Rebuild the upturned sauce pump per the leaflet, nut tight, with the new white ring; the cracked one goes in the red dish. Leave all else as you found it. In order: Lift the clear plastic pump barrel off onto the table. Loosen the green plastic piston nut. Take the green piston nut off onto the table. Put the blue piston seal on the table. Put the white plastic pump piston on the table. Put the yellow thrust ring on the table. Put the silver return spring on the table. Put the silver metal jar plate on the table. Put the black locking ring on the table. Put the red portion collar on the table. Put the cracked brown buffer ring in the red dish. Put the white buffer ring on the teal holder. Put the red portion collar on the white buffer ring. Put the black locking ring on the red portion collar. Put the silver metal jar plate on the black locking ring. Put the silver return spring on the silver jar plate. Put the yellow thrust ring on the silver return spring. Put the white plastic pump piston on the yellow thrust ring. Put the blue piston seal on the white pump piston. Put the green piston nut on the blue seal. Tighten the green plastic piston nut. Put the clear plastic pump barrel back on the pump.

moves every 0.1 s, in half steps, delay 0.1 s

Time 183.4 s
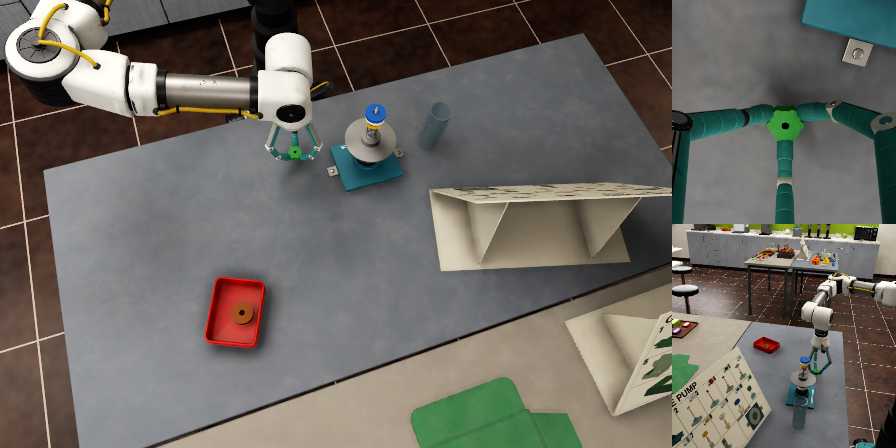C568 R485730386500600500506500400022t500484699i515509699m485510699e398646371

R502408502500464500500
R501408504500456500500m515488494
R503406504500454500500
R505406503500454502500e498456500
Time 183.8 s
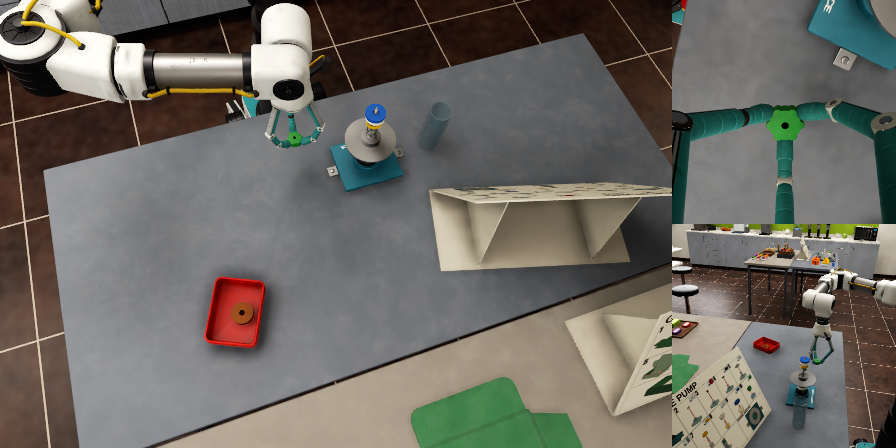C568 R485717386500600500526500403022t500484699i515509699m485510699e398641371

R511406502500454502500e508452501
R514408502500454502500e512454500
R521408504500454500500e518462499
R523412504500456500500e522464498
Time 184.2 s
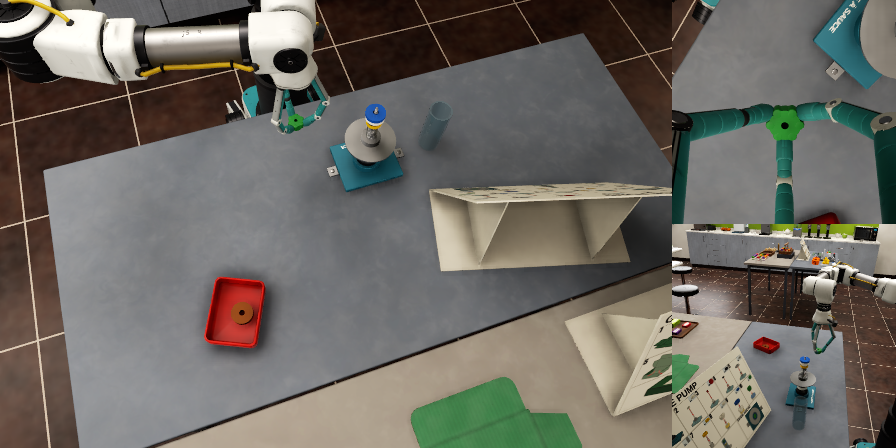C568 R486701386500600500551500414022t500484699i515509699m485509699e399633371

R533414502500456500500i486488494m514487494e530464495
R541416503500456500500e538466495
R551424503500454500500
R563432503500454500500
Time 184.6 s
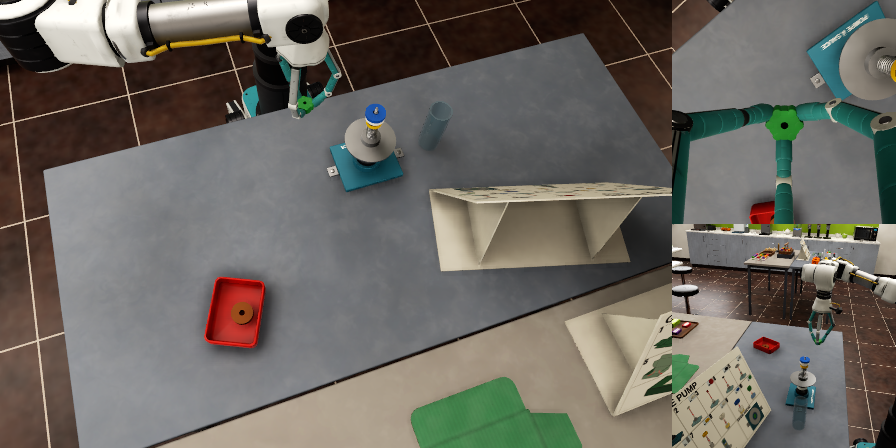C568 R492687386500600501572500431022t500483699i515509699m484509699e405626370

R574448503498454500500
R582464506498454500500
R588480505498454500500
R590490502500456500500
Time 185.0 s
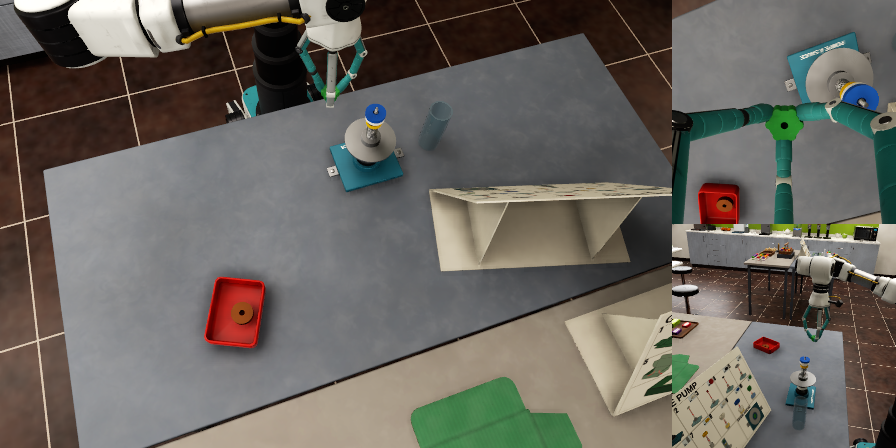C568 R504678386500600500588500453022t500483699i515509699m484509699e418622369

R588496503500456500500
R584500503500454498500
R572510504498462498500i487487494
R553522503
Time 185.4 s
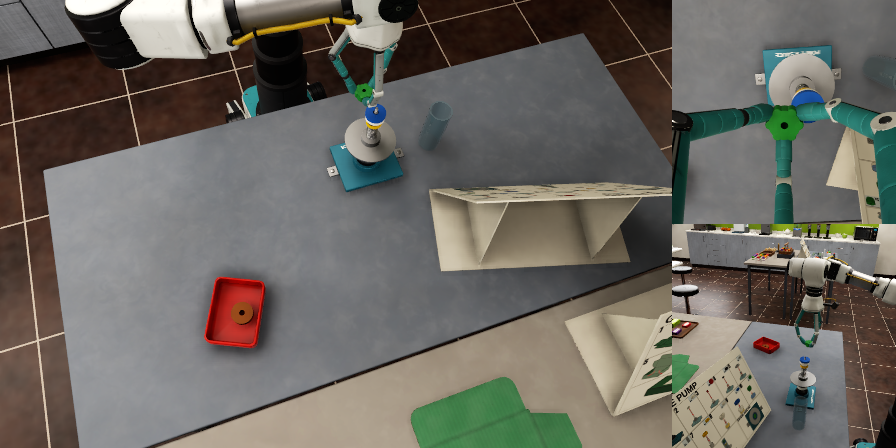C568 R519678386500600501598501479022t500483699i515509699m484509699e433622369

R533532504
R517536503e510514498
R507530503e500510498
hold
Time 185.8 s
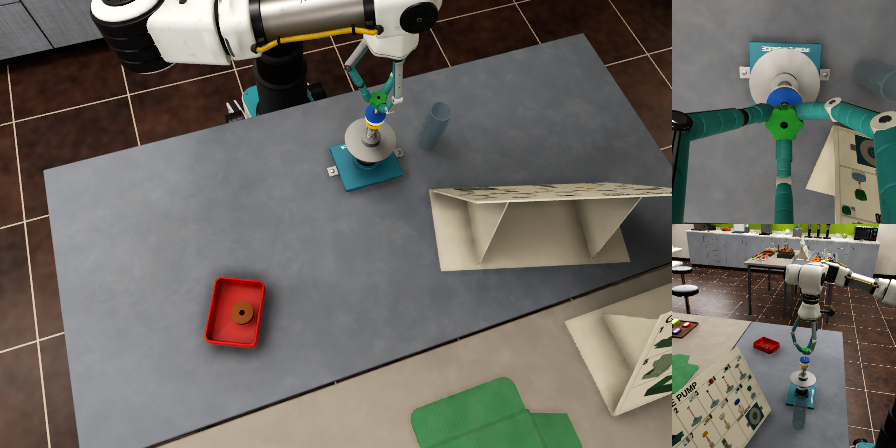C568 R525684386500600500599500485022t500483699i515508699m485509699e439624370

hold
hold
Rm513487494
hold
hold
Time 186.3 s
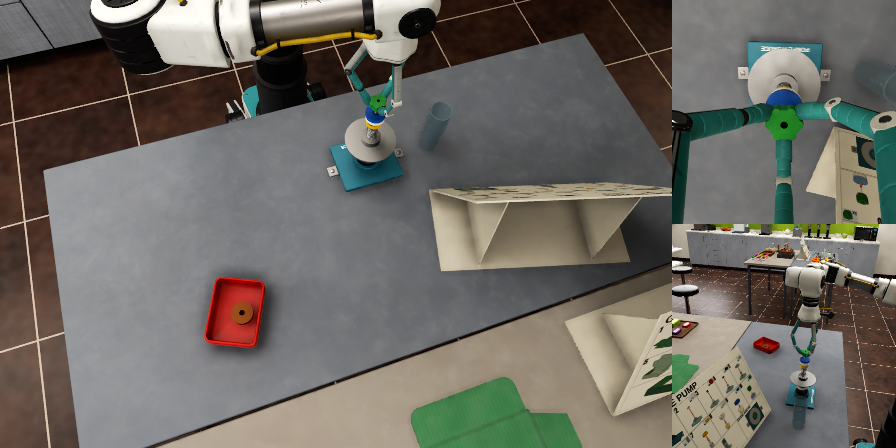C568 R525685386500600500599500485022t500483699i515508699m485509699e439624369

R501500504
hold
R501504504
R501508504
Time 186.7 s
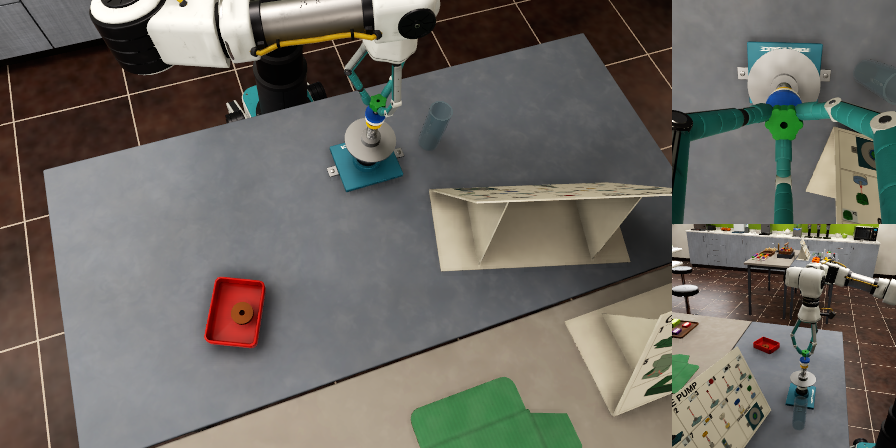C568 R525685386500600500599500485022t500483699i515508699m484509699e439625369

R501510504
R501510504i488488495m512487495
R500510502
R500510502
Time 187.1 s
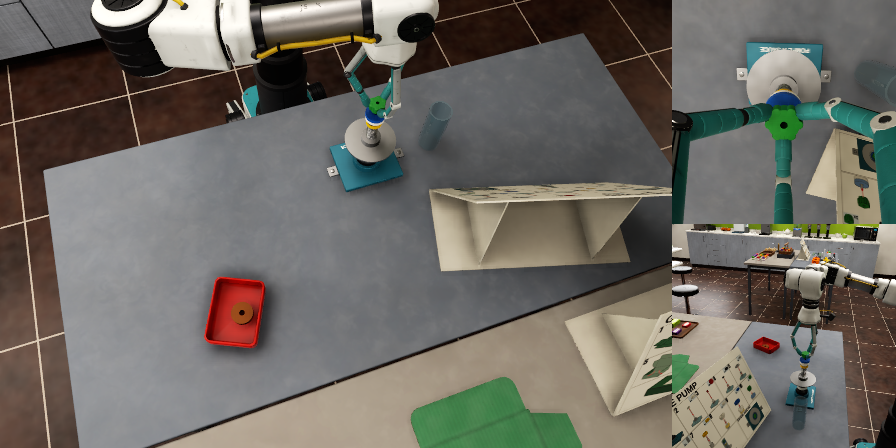C568 R525687386500600500599500485022t500483699i515508699m484508699e439626369

R500510502
R501510504
hold
R501504504
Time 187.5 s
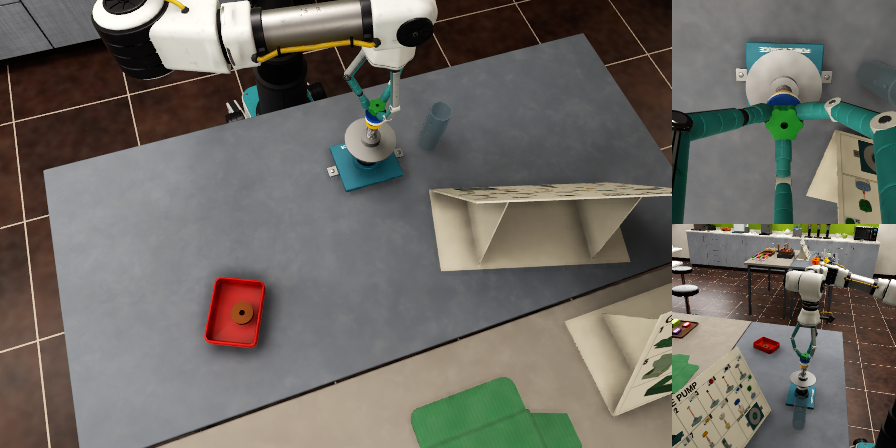C568 R525689386500600500599500485022t500483699i515508699m484508699e439627369

R500498502
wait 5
R503500504
R502500502500510500500
R502500502500546500500i489487495
R502500502500588500500
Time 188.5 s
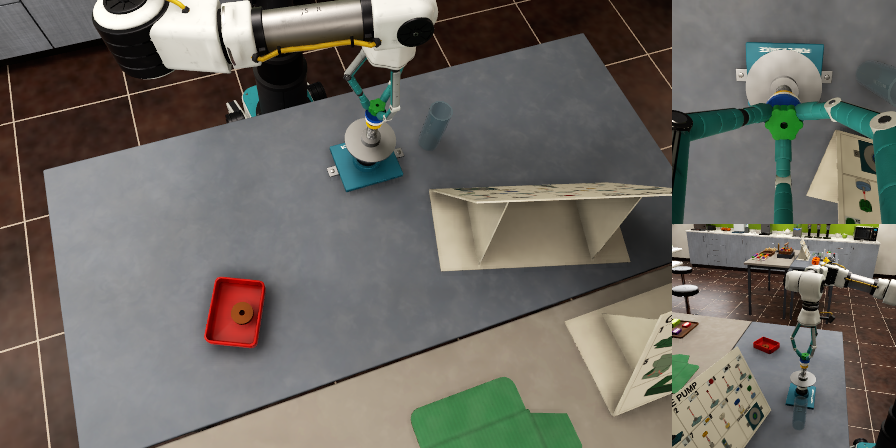C568 R525689386500600500599500483022t500483699i515508699m484508699e439627369

R502500502500618500500
R503500504500628500500
R503500504500632500500i488489495m510486495
R501500504500632498500
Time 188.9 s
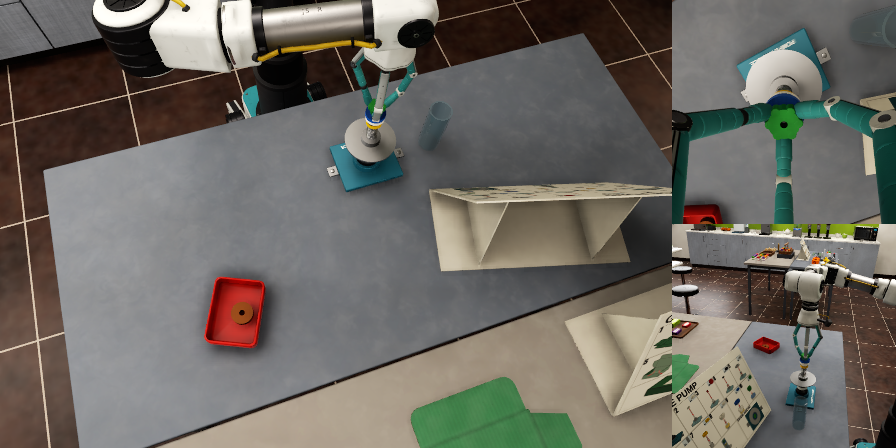C568 R525689386499600500573500431022t500483700i516507699m485509699e439626369

R501500504500634498500
R500500502500634500500
R502500502500634500500
R503500504500632500500
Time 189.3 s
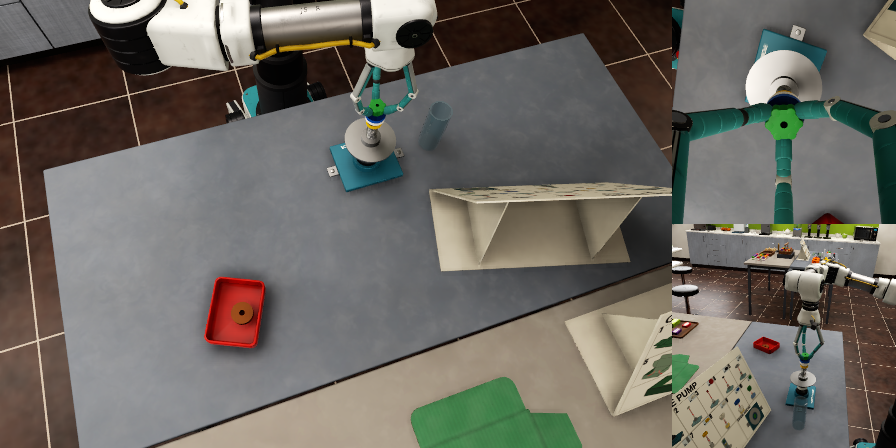C568 R525689386500600500503500400022t500483700i516507699m485508699e438625369

R503500504498632500500e492474503
R501500504500634500500
R503500504500634500500
R503500504500634500500
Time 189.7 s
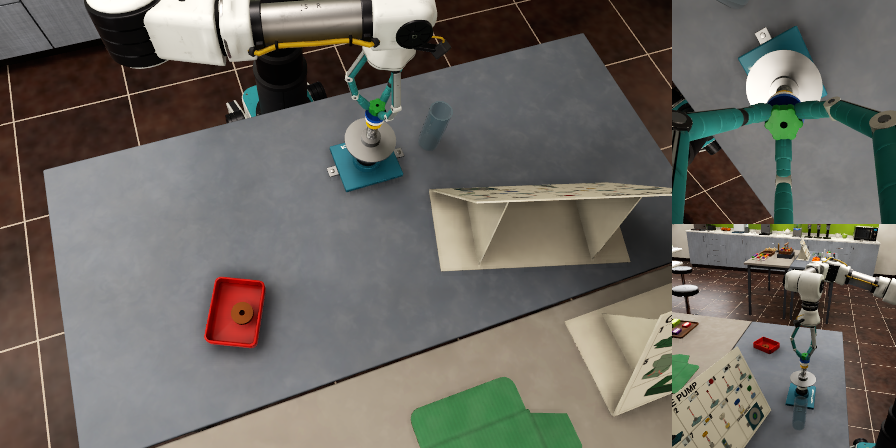C568 R525689386500600500431500427022t500483700i516507699m485508699e438621370

R502500502500632500500
R503500504500632500500e497480505
R503500504500632500500
R503500504500634500500
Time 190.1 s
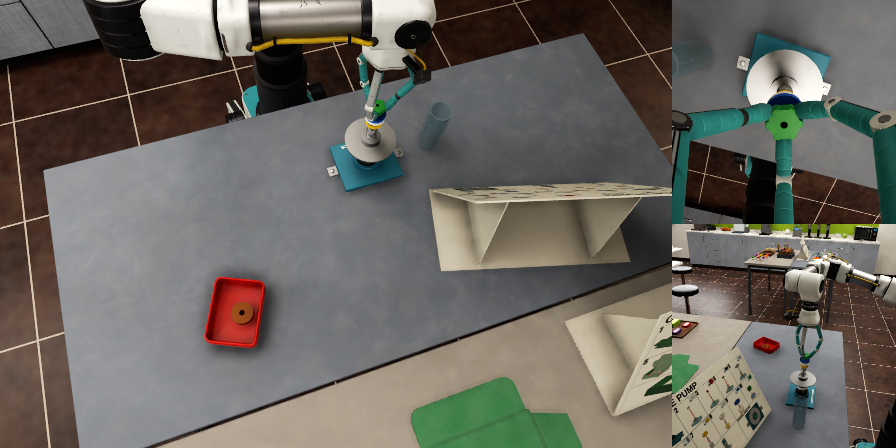C568 R525689386500600500400500498022t500483699i516507699m485509699e438619370

R503500504500634500500
R503500504500632500500t500516495i488490496m510485495
R502500502500632502500
R503500504500632502500e499478506
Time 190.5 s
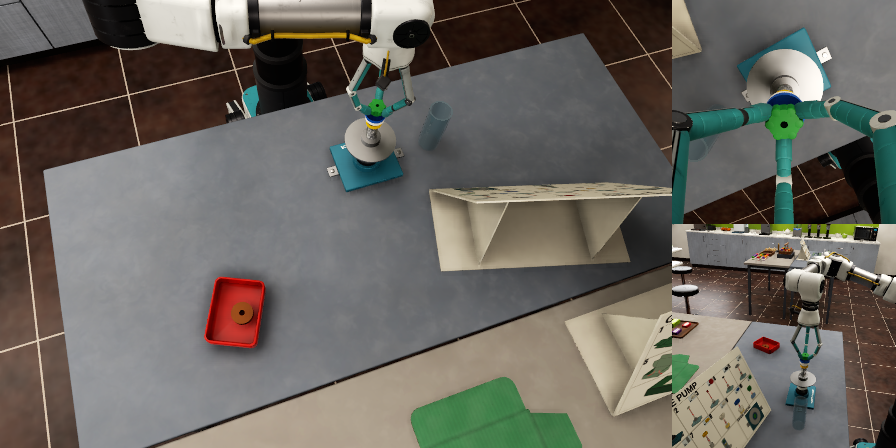C568 R525689386501600500428500569022t500483699i516507699m485508699e437615371

R503500504500634500500
R503500504500634500500
R503500504500632500500
R503500504500632500500
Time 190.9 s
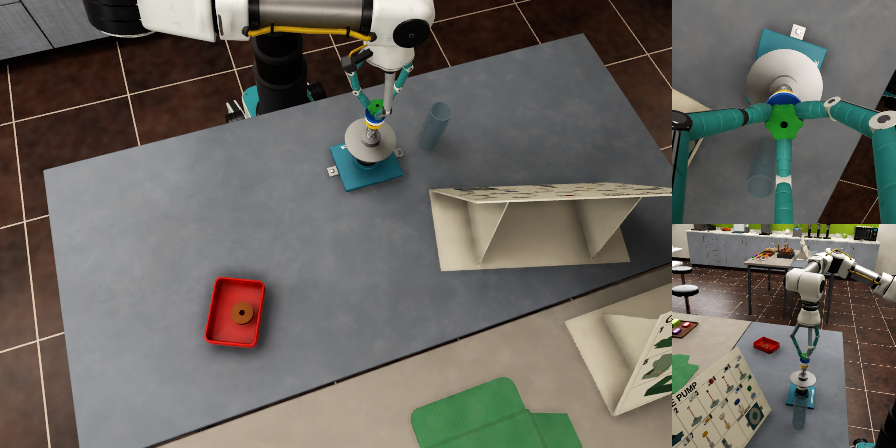C568 R525689386500600500498500600022t500483699i515508699m485508699e438611373

R502500502500632500500
R502500502500626500500e497474509
R502500502500590500500
R502500502500548500500
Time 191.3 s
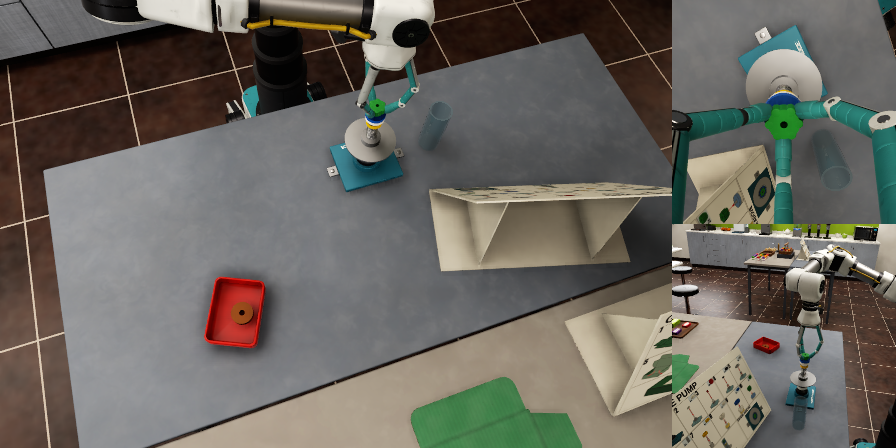C568 R525689386500600500569500572022t500483699i516507699m485508699e438607374

hold
hold
hold
R500498502500500500500
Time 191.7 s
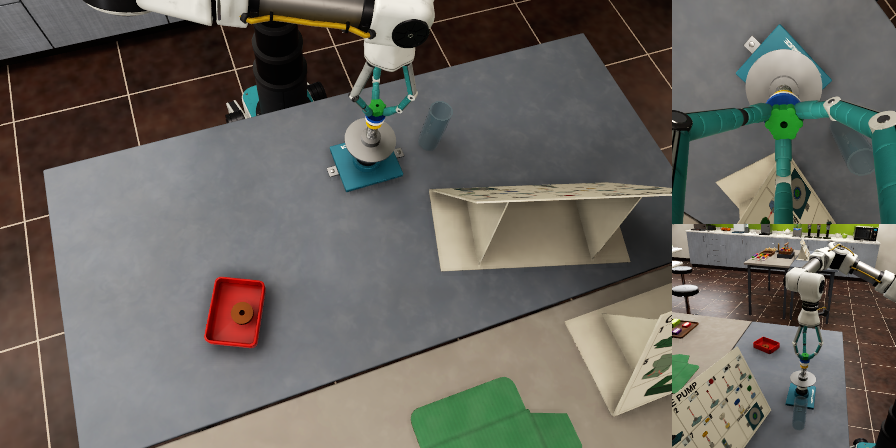C568 R525689386500600500583500556022t500483699i516507699m485508699e438605375

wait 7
Rt500515495i489490495m510488495
Rt500507498i494495498m504493498
R503500504500498500500t500499500i500500501m499500500
Ri501500500m499500500
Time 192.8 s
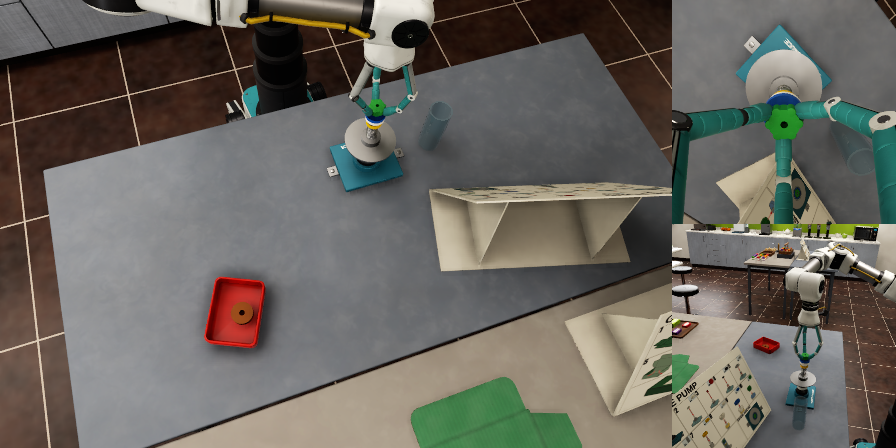C568 R525689386500600500583500556022t500482699i516508699m485509699e438605375

R503500504500490500500t500499500i501501500m499501500
R500500502500452500500t500499500i502501499m498501500
R500498502500410500500t500497500i503501500m497501500
R500498502500380500500t500491500i508505500m492504500
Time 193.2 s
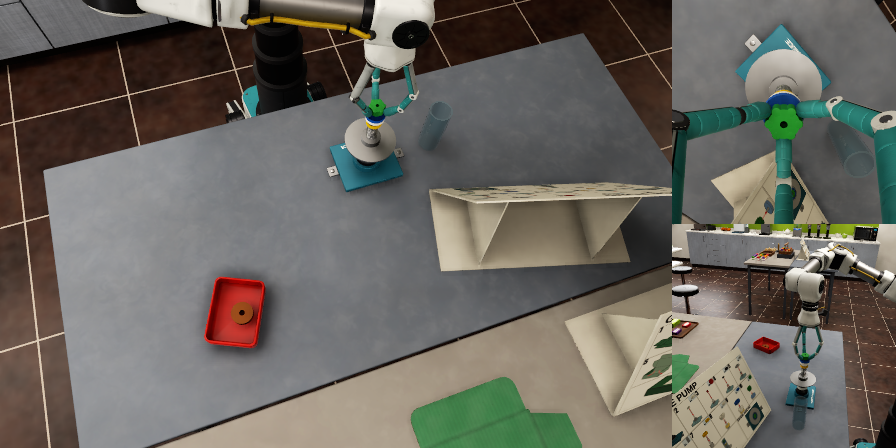C568 R525689386500600500577500563027t500480700i517509700m483510699e438606374

R500498502500368500500t500490499i508505499
R503498504500366500500t500494499i505504499m496503500
R501498504500364500500t500499500i501501500e497522492
R501498504500364498500t500502500
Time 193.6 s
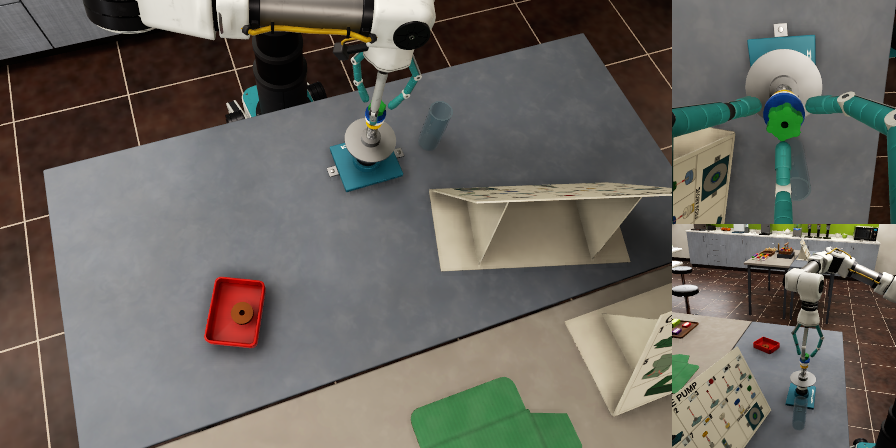C568 R525689386500600500515500599046t500470699i526515699m475513699e438611373

R501498504498364498500
R501500504498364500500t500501500i499499500
R501498504498364500500
R503500504500364500500
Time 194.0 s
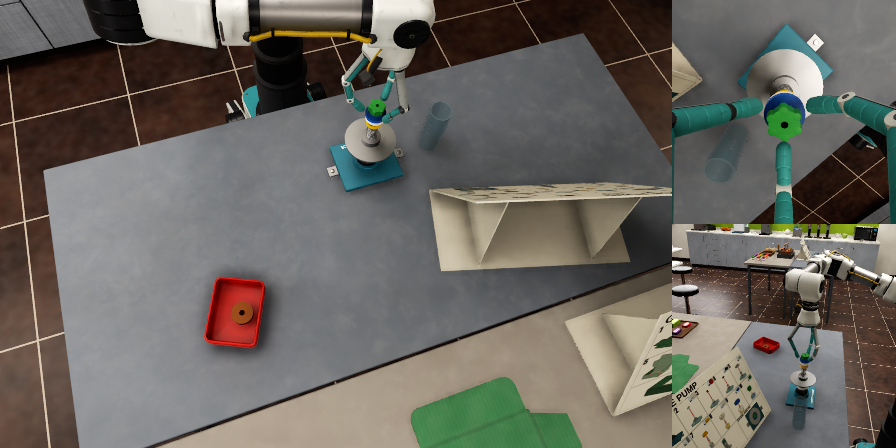C568 R525689386500600500439500579044t500471699i525514699m475514699e438614372

R500498502500364500500e497520494
R500498502500364500500
R500498502500364500500
R501498504500364500500
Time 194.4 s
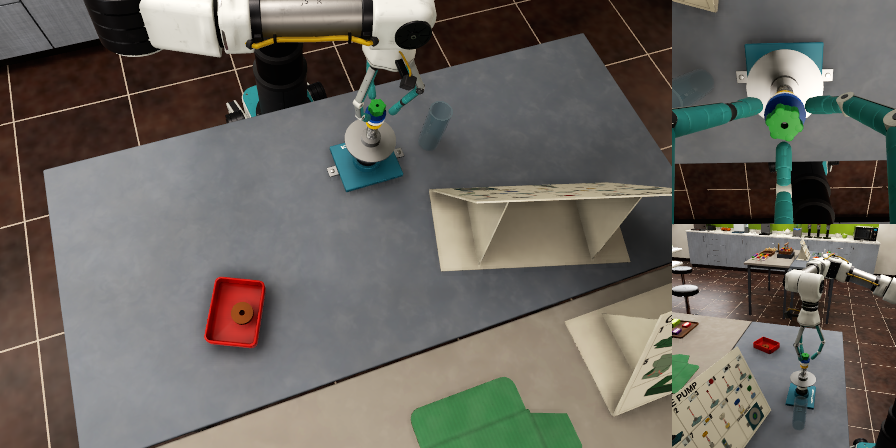C568 R525689386500600500401500510044t500472699i525514699m475514699e438618371

R501498504500364500500
R500498502500364500500e502514498
R500498502498364500500
R503498504500364500500
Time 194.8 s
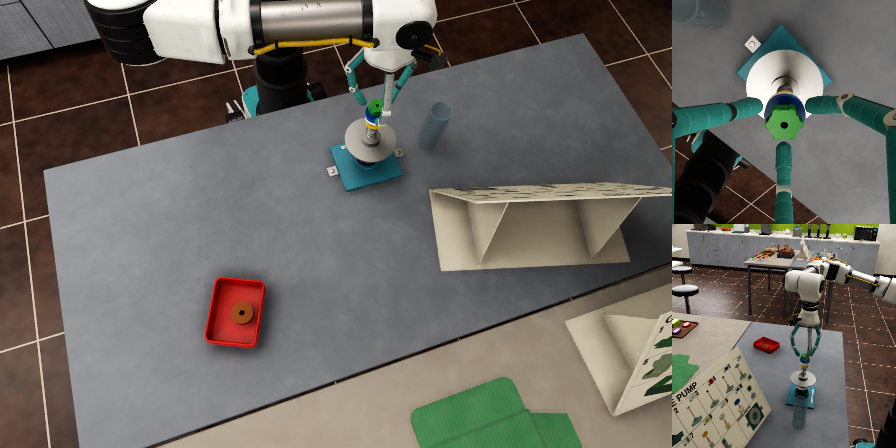C568 R525689386500600500424500435044t500472699i525514699m475514699e438621370

R503498504500364500500
R503498504500366500500
R500498502500366500500
R501498504500364500500e500510498
